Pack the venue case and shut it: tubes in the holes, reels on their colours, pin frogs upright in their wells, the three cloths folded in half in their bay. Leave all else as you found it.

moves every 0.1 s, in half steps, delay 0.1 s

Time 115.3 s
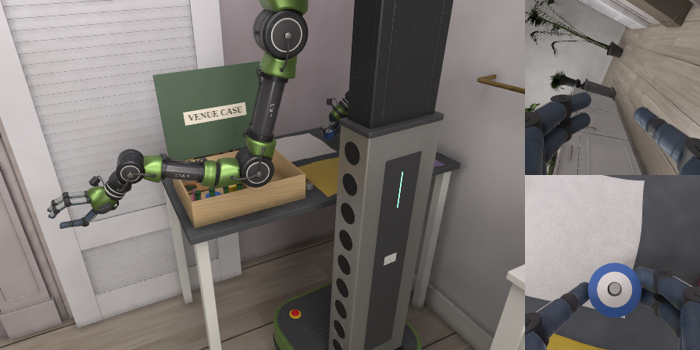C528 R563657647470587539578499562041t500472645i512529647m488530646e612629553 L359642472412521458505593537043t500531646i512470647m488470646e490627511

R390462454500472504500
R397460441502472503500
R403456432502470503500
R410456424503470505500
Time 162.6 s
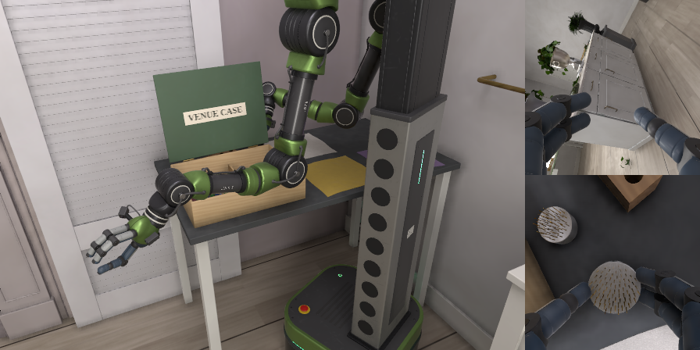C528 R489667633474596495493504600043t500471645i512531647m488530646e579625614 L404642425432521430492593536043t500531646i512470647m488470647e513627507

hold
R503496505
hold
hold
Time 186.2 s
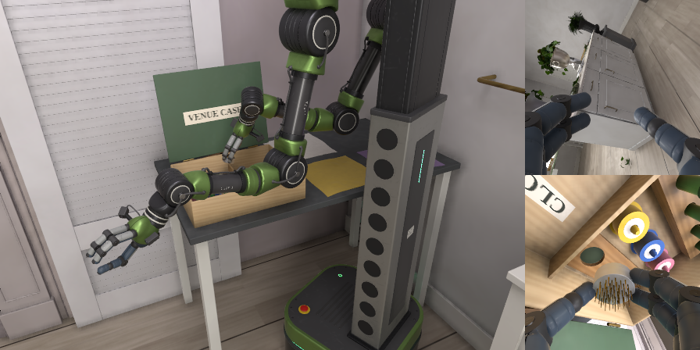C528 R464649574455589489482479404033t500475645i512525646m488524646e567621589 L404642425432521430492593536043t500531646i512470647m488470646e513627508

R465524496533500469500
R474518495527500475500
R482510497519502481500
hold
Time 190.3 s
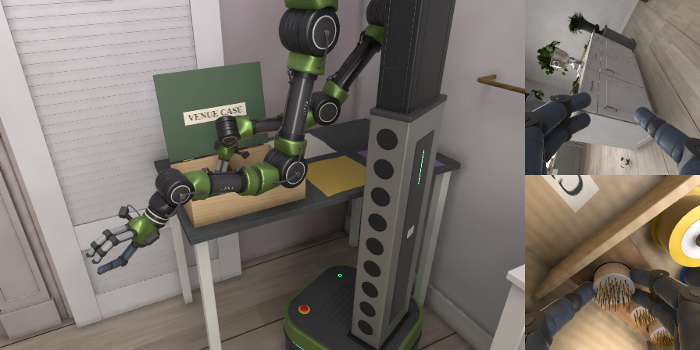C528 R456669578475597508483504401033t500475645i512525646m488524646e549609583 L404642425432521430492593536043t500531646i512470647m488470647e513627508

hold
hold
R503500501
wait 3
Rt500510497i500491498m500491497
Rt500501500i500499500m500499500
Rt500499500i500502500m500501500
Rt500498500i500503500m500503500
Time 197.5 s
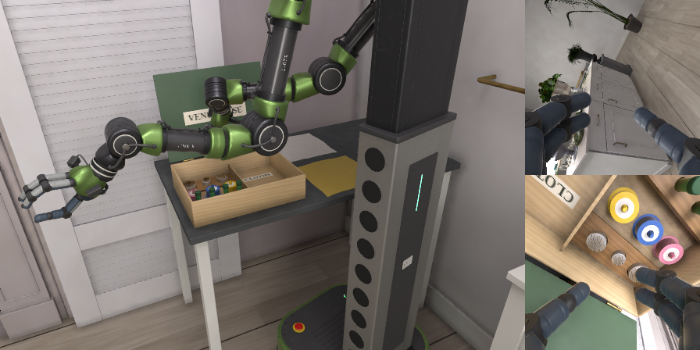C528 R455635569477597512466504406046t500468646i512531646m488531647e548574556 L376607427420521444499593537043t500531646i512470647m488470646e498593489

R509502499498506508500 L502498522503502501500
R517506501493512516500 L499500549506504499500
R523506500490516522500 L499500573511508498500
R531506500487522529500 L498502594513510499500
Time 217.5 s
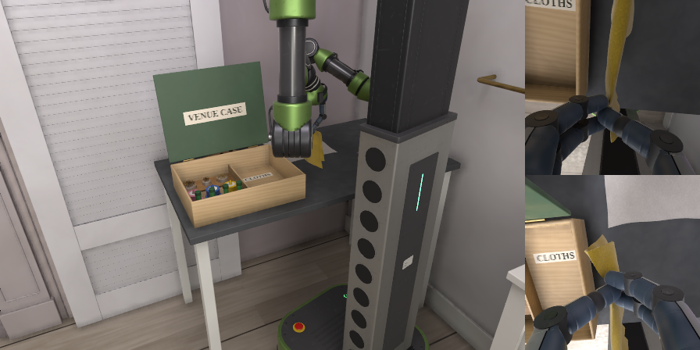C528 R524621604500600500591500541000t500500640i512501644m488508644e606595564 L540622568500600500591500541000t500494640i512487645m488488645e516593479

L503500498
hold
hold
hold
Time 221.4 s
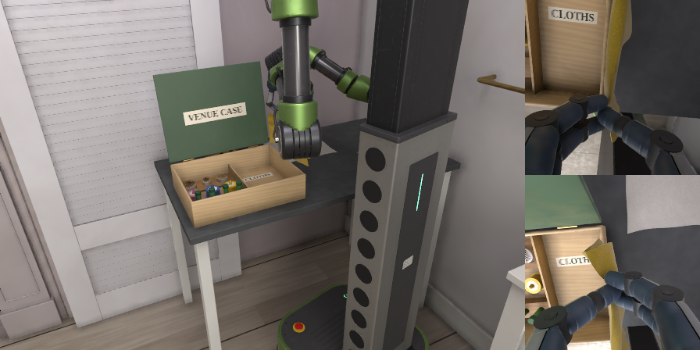C528 R510617601498600504591500541000t500500640i512501644m488508644e598595568 L527618565499600504591499541000t500494640i512487645m488488645e520592475

R453514477504500502500 L455518476
R462526479504500502500i500481489 L465528481501500502500
R474536483507500503500 L477540486502500503500
R487548489508500505500 L489548493
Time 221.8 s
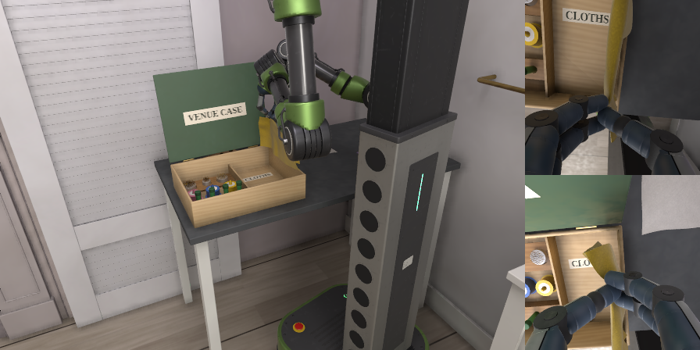C528 R502620597497600507591500541000t500500640i512501644m488508644e594594569 L519621561499600504591499541000t500494640i512487645m488488645e525591472

R497552495508500505500 L497554495502500503500
R502556496508500505500 L502556496503500501500
R503556498 L503556498503500501500
R506556499505500504500 L507554500503500501500
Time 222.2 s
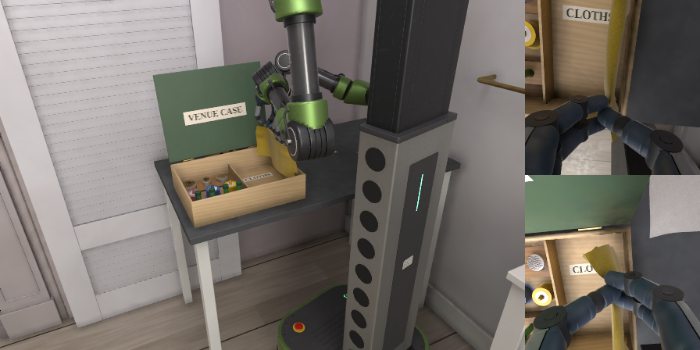C528 R500629596495599511591500541000t500500640i512501644m488508644e597594567 L517630560498600505591500541000t500494640i512487645m488488645e526590469

R508556502504500502500 L508554502504500502500
R505554501504500502500 L506554499
R501552497504500502500 L498552497505500504500
R488546491503500505500 L485544490503500505500
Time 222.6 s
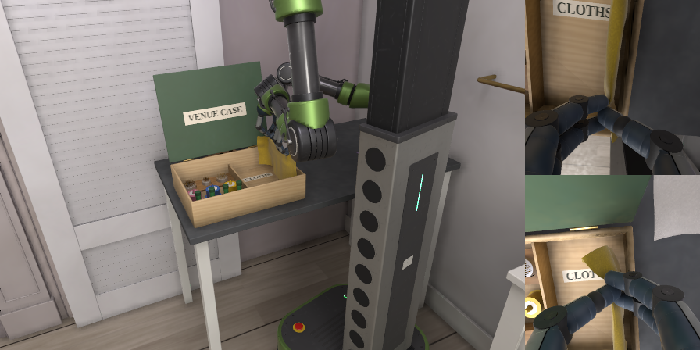C528 R500638596494599513591500541000t500500640i512501644m488508644e600595566 L518639560497600507591500541000t500494640i512487645m488488645e527589466

R475540485502500508500 L472538484502500508500
R464536482501498509500 L464534479500498507500
R460534480501498509500 L464534479500498507500
R464534482501498509500 L465534481498498508500
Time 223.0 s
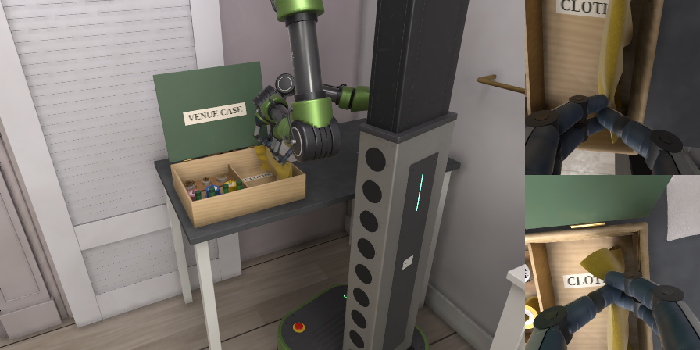C528 R497646594491598515591503541000t500500640i512501644m488508644e600595566 L514646558494599508591502541000t500494640i512487645m488488645e529588465

R468532482501498509500 L469532484498500508500
R475526485501498509500 L476528487500500507500
R481522488 L481522488500500507500
R486514492501500506500 L488514491
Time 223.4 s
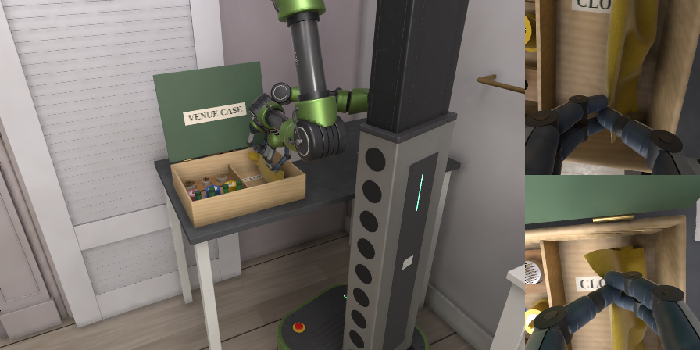C528 R490652592486598515590507542000t500500640i512501644m488508644e597594567 L508652556490599507591506542000t500494640i512487645m488488645e532588465

R491510493 L491510493
hold
L499502498
hold
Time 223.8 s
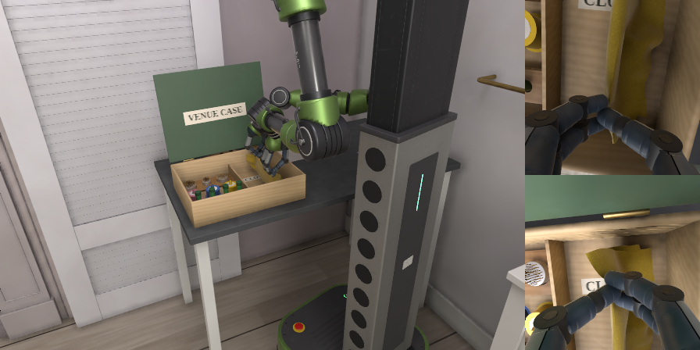C528 R488654591483597516590509542000t500500640i512501644m488508644e596594567 L506655555488599507591508542000t500494640i512487645m488488645e533588465

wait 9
R499500498 L499500498
R495504496499500503500 L495504496499500503500
R489510493500498507500 L490510495500498507500
R483514491499498510500 L485514490497498511500
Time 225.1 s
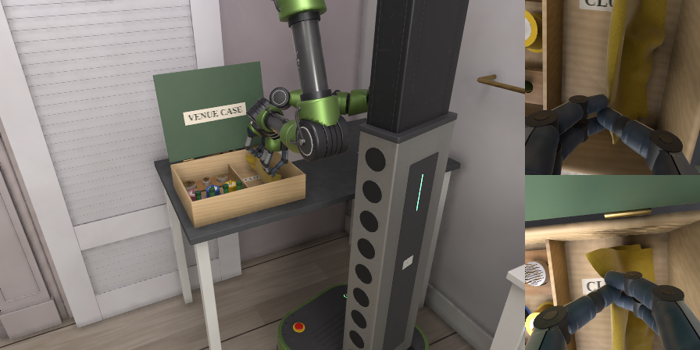C528 R488654590483597515590509542000t500500640i512501644m488508644e596594567 L505655555487599507590509542000t500494640i512487645m488488645e533588466

R479518489499496514500 L479520489497498514500
R477522488496496516500 L476522487495498515500
R477526488497496518500 L475526485493498516500
R475528489494496518500 L475528485493498516500
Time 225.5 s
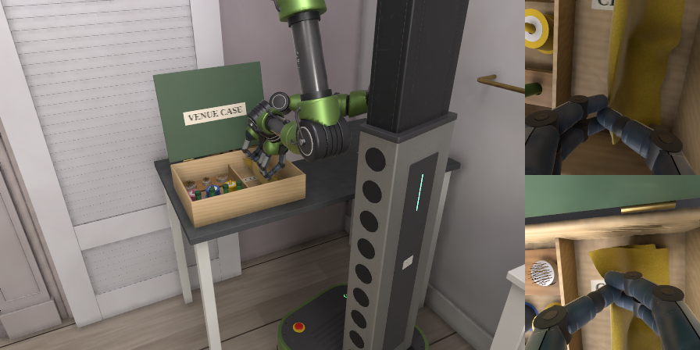C528 R484657589476596514589516544000t500500640i512501644m488508644e596594567 L501658553480598506589516543000t500494640i512487645m488488645e533588465

R476528487494496518500m500485492 L476528487494498518500
R476530487494496518500 L477530488494498518500
R478528487494496518500 L479528489494498518500
R480526491493496516500 L481526488493498516500
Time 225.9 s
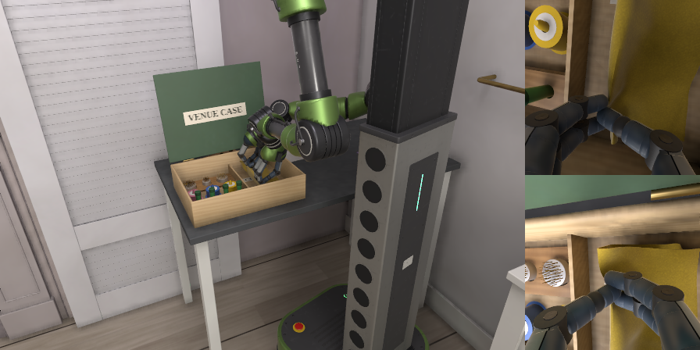C528 R479663587466594510585526545000t500500640i512501644m488508644e594594567 L496663551471596502587526543000t500494640i512487645m488488645e532588465

R484522493494496513500 L485522490494498513500
R488518496495498510500 L489518493495498510500
R492512495498498508500 L492514495495498508500
R496508498499498505500 L495508496
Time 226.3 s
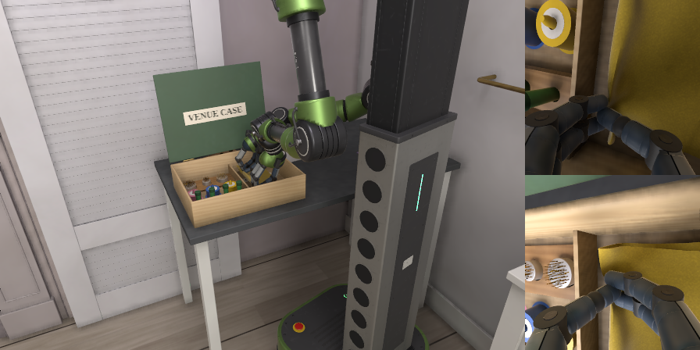C528 R476667585459591506582534546000t500500640i512501644m488508644e592594568 L493667549463593498584534543000t500494640i512487645m488489645e531588466

L498504497499500503500
hold
hold
hold
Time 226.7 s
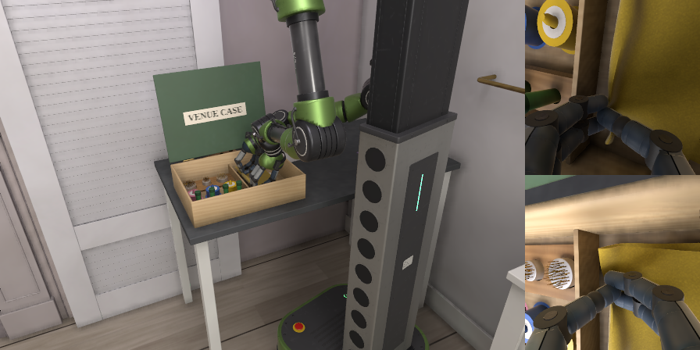C528 R475668585457590505581536546000t500500640i512501644m488508644e591594568 L492668549461592496583537543000t500494640i512487645m488489645e531588466

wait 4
Rt500516490i500484491m500487493 Lt500486490i500518492m500517492
Rt500504498i500496497m500495498 Lt500500498i500511496m500509496
Rt500490504i500509502m500504502 Lt500516504i500501500m500500501
Rt500484505i500514502m500507503 Lt500522506i500498502m500496502
Rt500484505i500513502m500508503 Lt500520506i500495502
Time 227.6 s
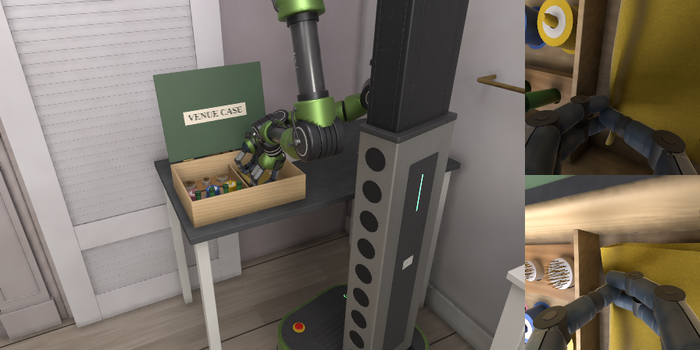C528 R475668585457590505581536546000t500498641i512503645m488507644e591594568 L492668549461592497583537543000t500498640i512490645m488490645e531588466

Rt500491502i500508501 Lt500511503
Lt500503501
hold
hold
hold
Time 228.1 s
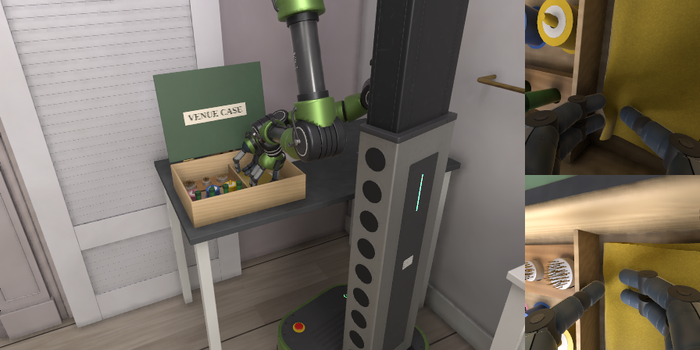C528 R475668585457590505581536546014t500484645i512515647m488515647e591594568 L492668549461592496583537543014t500516646i512485647m488485647e531588466

R503496498 L502496499
R504490500499502498500 L502494499501500497500
R507480500500502496500 L502488499500500493500
R510470501500502493500 L503484498501502490500
R514460501501502490500 L504482500502502487500
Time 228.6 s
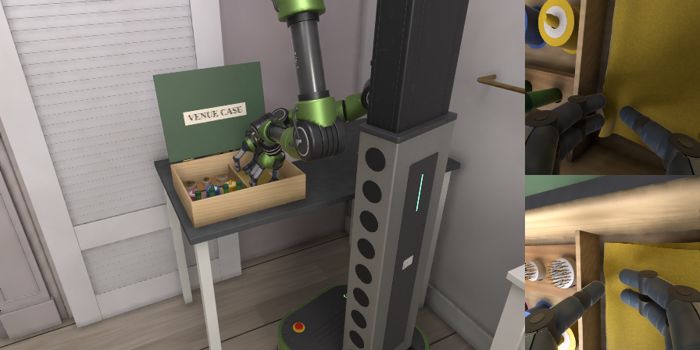C528 R476666585458591505582535545014t500484645i512515647m488515647e592594568 L492667549463593497584535543013t500516646i512485647m488485647e531588466

R515454502500502488500 L506482499502502485500
R518452506499502487500 L509488499501500483500
R521452508500502484500 L513494502501502483500
R522454510500504484500 L516500504501502483500
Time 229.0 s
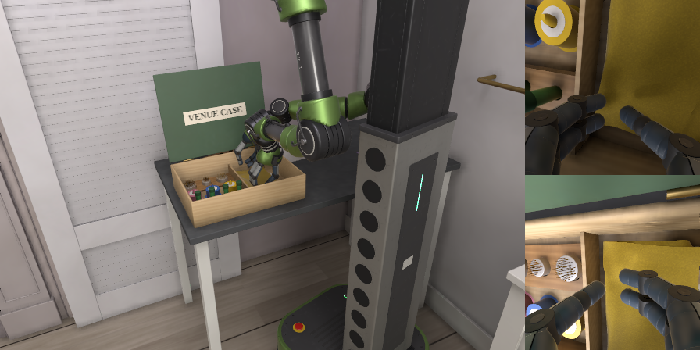C528 R478659586464593506584530545014t500484645i512515647m488515647e594594567 L493665549472596498587526542013t500516646i512485647m488485647e534589468

R522454510498504485500 L520502506501502483500
R522454510497504483500 L521502508501500483500
R522454510497502483500 L523504507501502483500
R525456511498502480500 L520506506501502483500
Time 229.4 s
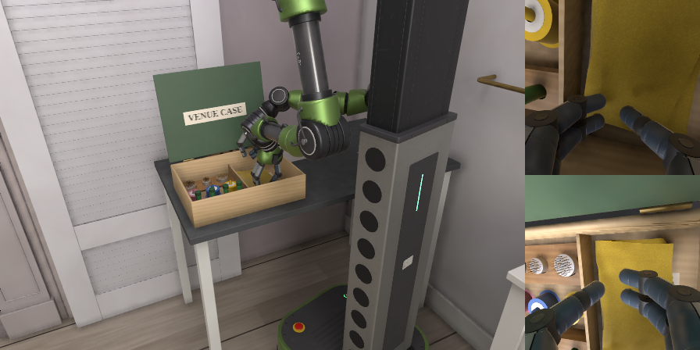C528 R482651587473596505588522543015t500484645i512515647m488515647e595594567 L497665550482598499589517542013t500516646i512485647m488485647e534589470

R526458512498502480500 L519508505500500481500
R524460513497502479500 L516514504501500483500
R523462514498502478500 L512518504501500483500
R521468515499500479500 L508522502502500487500
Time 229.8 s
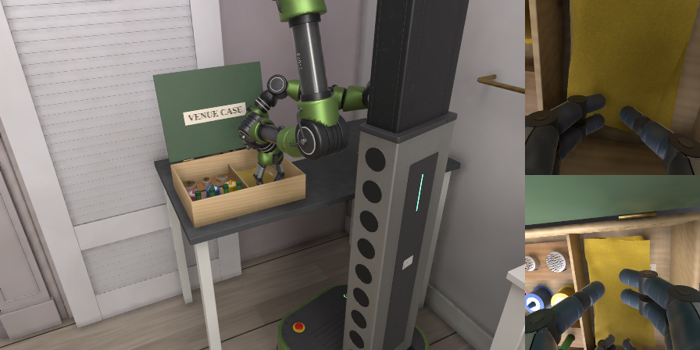C528 R487644590485599503590512541015t500484645i512515647m488515647e594594568 L500667551492600500591507541013t500516646i512485647m488485647e534590473

R519474516501500483500 L505520501501500490500
R515482514501500486500 L506518499500500493500
R513484511500502488500 L504514500500500493500
R509488507499500491500 L502510499
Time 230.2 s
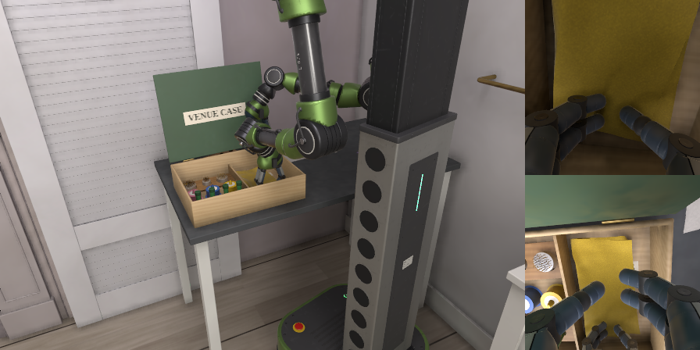C528 R490640592495600504591503541015t500484645i512515647m488515647e590593569 L501671551499600500591501541013t500516646i512485647m488485647e533591476

R507492503 L502506499
hold
hold
hold
L502504499
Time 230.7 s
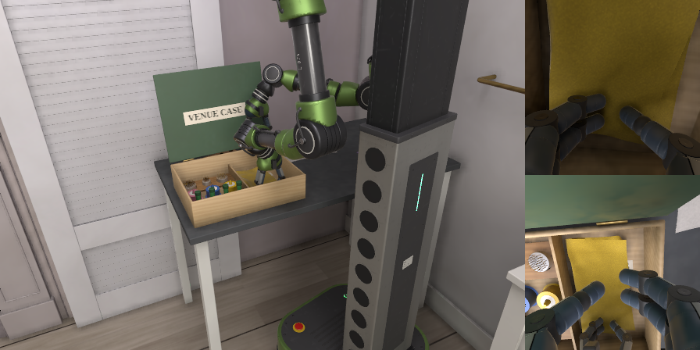C528 R491639593498600503591500541015t500484645i512515647m488515647e589593570 L501672551500600500591500541013t500516646i512485647m488485647e533591477

hold
L502506499
Lt500501499
L504506500
hold
L509504504
L513504506
R503498501 L517504509t500497499i500503499m500503499
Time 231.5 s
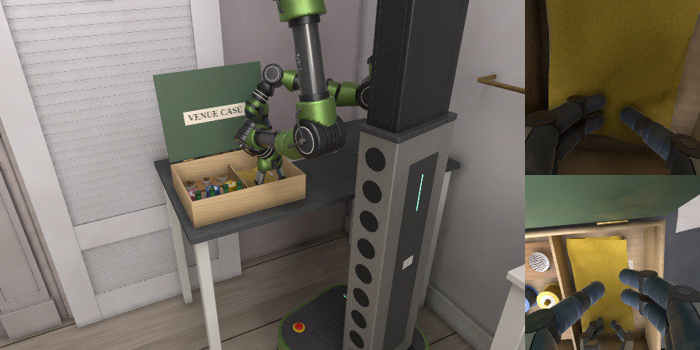C528 R491639593498600503591500541015t500484645i512515647m488515647e589593570 L501672551500600500591500541015t500517645i512484647m488484646e533591476

L518506510t500493498i500506498m500508498
L518504510t500490496i500509497m500511497
L516504511
L512502509t500497499i500504499m500505499
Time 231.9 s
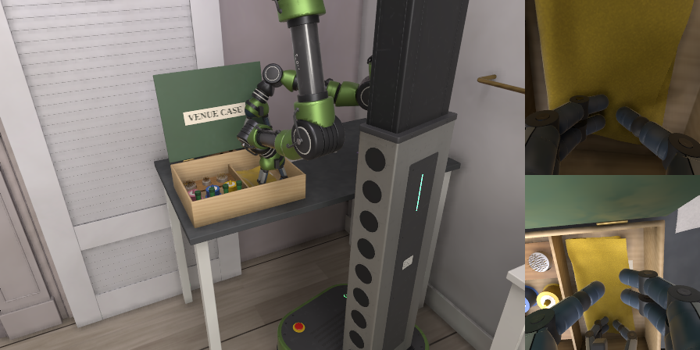C528 R491639593498600503591500541015t500484645i512515647m488515647e589593570 L504672553500600500591500541005t500511643i512489645m488488645e531591476

Lt500501501i500500501m500501500
L505500501t500503502i500498501m500499501
Lt500504502i500498501m500498501
Lt500503502i500498501
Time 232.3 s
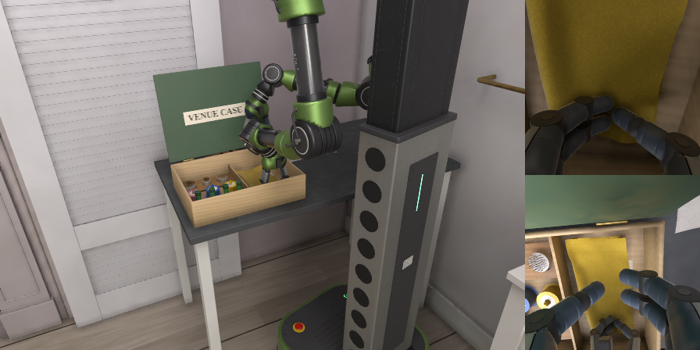C528 R491639593498600503591500541015t500484645i512515647m488515647e589593570 L505673554500600500591500541000t500509642i512492644m488492644e531591476

Lt500503501i500498501m500498501
Lt500503501i500497501
Rt500496500i500504500m500505500 L502500499m500498501
Rt500487500i500513500m500513500 L503490498t500507502i500492502m500493502
R502500496499502498500t500483500i500517500m500517500 L503474498t500516502i500483502m500484502
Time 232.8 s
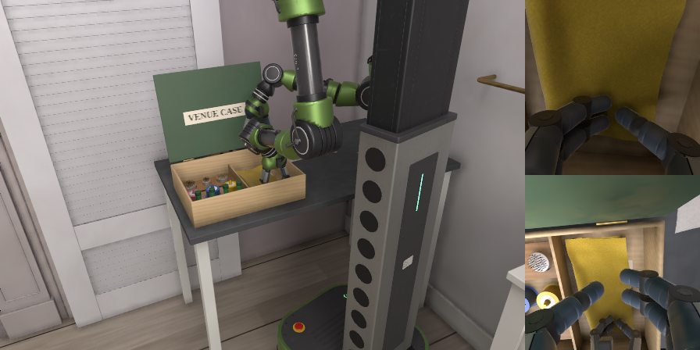C528 R491639593498600503591500541019t500482645i512517647m488517647e589593570 L505672554500600500591500541004t500512644i512490645m488490645e531591476

R505498497 L509442499t500520501i500479501m500479501
R511498496 L514414503t500516500i500483500m500483500
R518498499497500499500 L522396505t500509500
R526500501 L531394509
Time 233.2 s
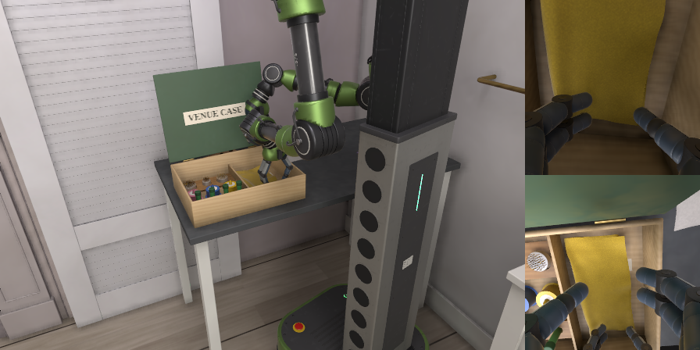C528 R491639593499600503592500540049t500466645i512532647m488532647e589593570 L506662555500600500591500541044t500532645i512470647m488470647e531591473

R539500507497500499500 L543400514m500498500
R550500514497502499500 L555408521
R567498525497502499500 L571426529
R581500533 L584442538
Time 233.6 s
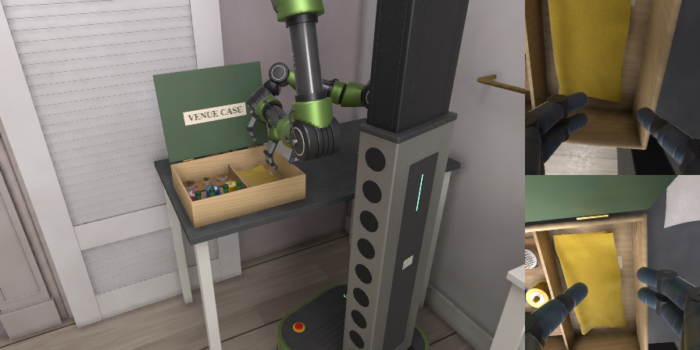C528 R498639594499600501592500540050t500466645i512533647m488533647e593594569 L514645557500600500591500541049t500534645i512467647m488467647e529590470

R593496542 L594462544
R597494549 L597474549
R595496557 L595488557
R588500564 L589496566
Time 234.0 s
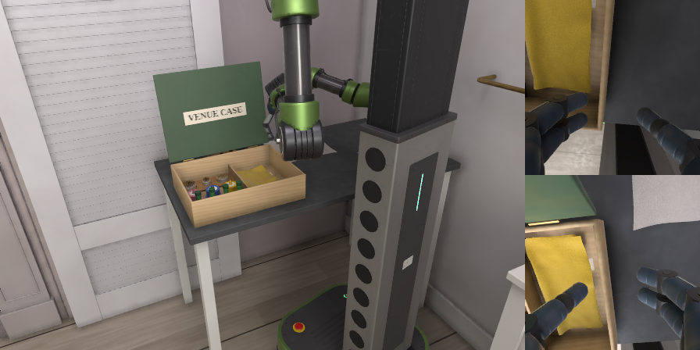C528 R513638602499600500592501540050t500466645i512533647m488533647e603595566 L529639565499600500591501541049t500534646i512467647m488467647e521591471

R574504577 L575504578
R561506589 L561506589
R548508599 L547508600
R537510604 L535510605
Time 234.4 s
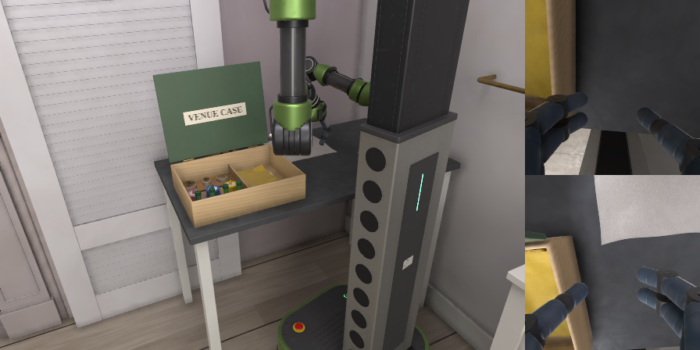C528 R526639615499600500592501540050t500466645i512533647m488533647e606595564 L542639578500600500591501541049t500534646i512467647m488467647e516594484

R528512605 L527512607
R520514607 L520514607
R514514608 L513514607
R508518607 L507516605
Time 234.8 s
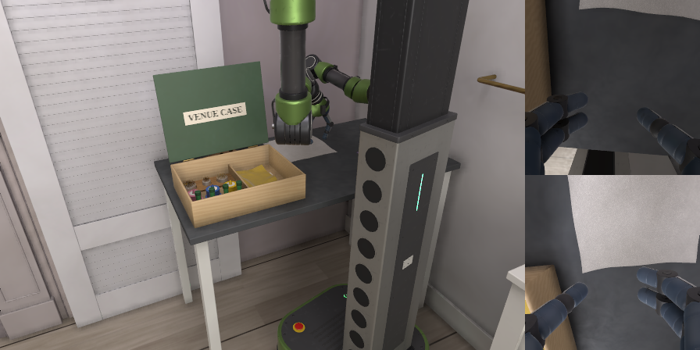C528 R531641634499600500592501540050t500466645i512533647m488533647e601595571 L547642597500600499591500541049t500534646i512467647m488467647e518595503

R501522607 L501522607
R497528604 L497528604502502499500
R492532603 L492534603
R487536599 L487538599
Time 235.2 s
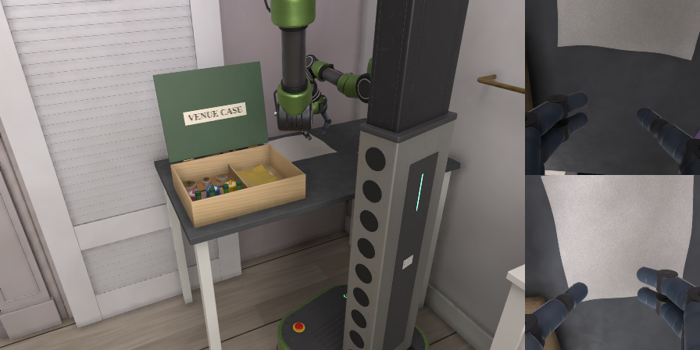C528 R531646652499600499592501540050t500466645i512533647m488533647e594592584 L547646616500600499591500541049t500534646i512467647m488467647e521592521

R483538592 L483540592
R482538583 L480538582
R482534567 L480532568
R483526553 L481526554
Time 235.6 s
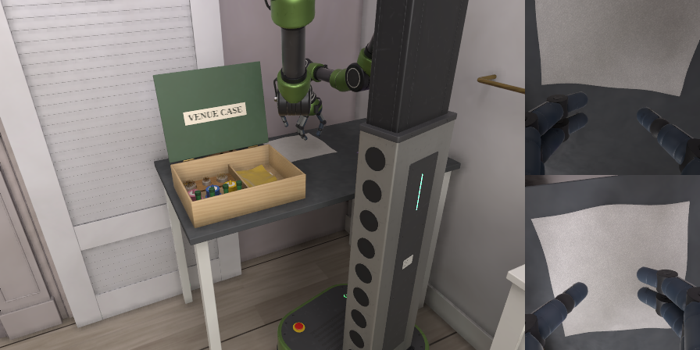C528 R529653669500600499592501540050t500466645i512533647m488533647e587586599 L545653632500600499591500540049t500534646i512467647m488467647e521586538

R486518534 L486518534
R490510522 L491510520
L495504508
hold
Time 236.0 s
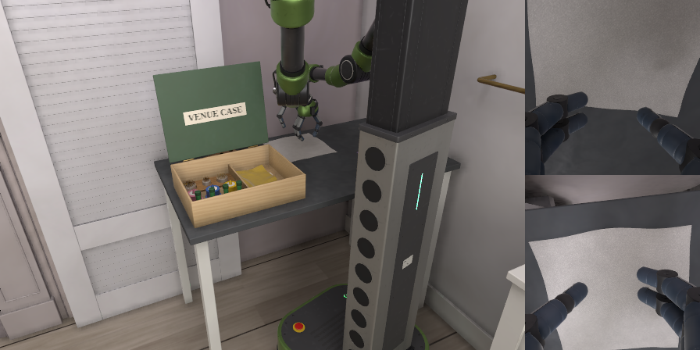C528 R526657675500600500592500540050t500466645i512533647m488533647e583581607 L542657639500600500592500540049t500534646i512467647m488467647e521581547

L499500498
L499498498
hold
R499498498
hold
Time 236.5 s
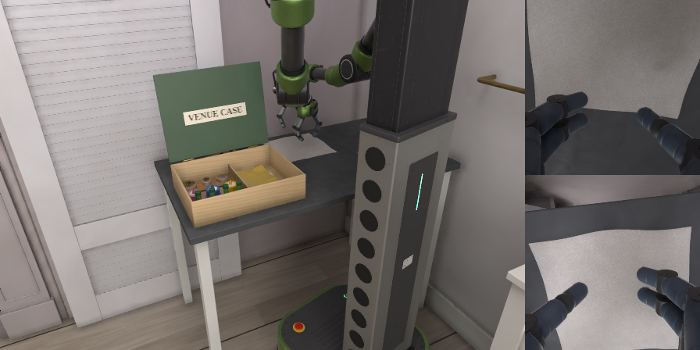C528 R526657675499600500592500540050t500466645i512533647m488533647e583581608 L542657639500600500591500540049t500534646i512467647m488467647e521581548

hold
L498498497
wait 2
R501502497 L499500498
R501506497 L499506498
R501514497 L498514497
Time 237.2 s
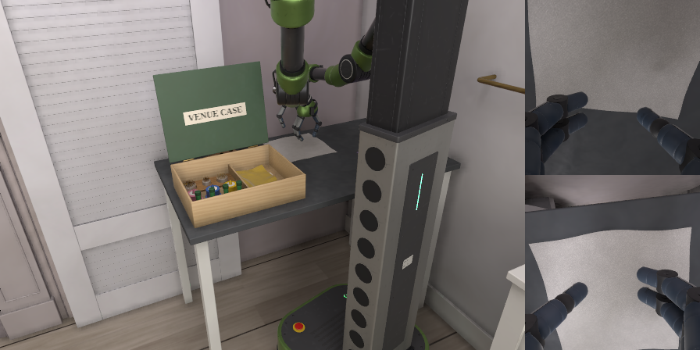C528 R526657676499600500592500540050t500466645i512533647m488533647e583581608 L542657639500600500591500540049t500534646i512467647m488467647e521581548

R498522497 L500522496500502500500
R498532497 L500530496
R498536497 L500536496
R500540496 L498540497
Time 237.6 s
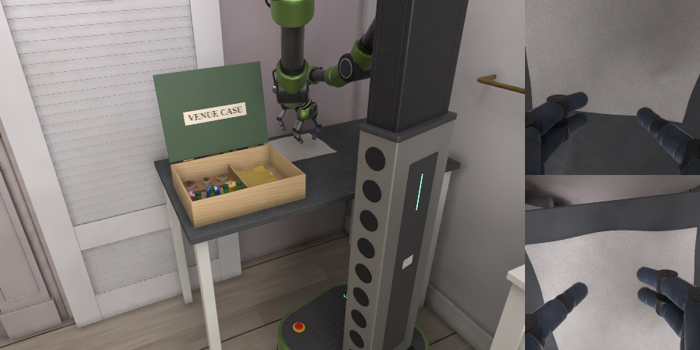C528 R526660676500600500592500540050t500466645i512533647m488533647e582580609 L542660639500600500592500540049t500534646i512467647m488467647e521580549

R500538496 L498540497
R500538496 L498538497
R500536496 L499536494
R499530498 L500532496
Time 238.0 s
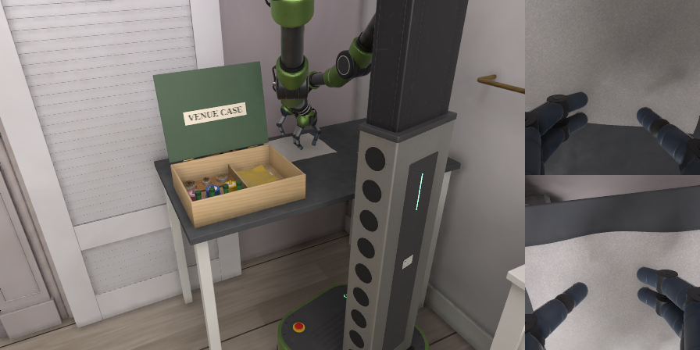C528 R526668675500600500592500540050t500466645i512533647m488533647e580577612 L541668639500600499592500540049t500534646i512467647m488467647e521578552

R499526498 L499526498503502501500
R499520498499500498500 L498522497
R500516496 L500516496
R500510496 L500510496
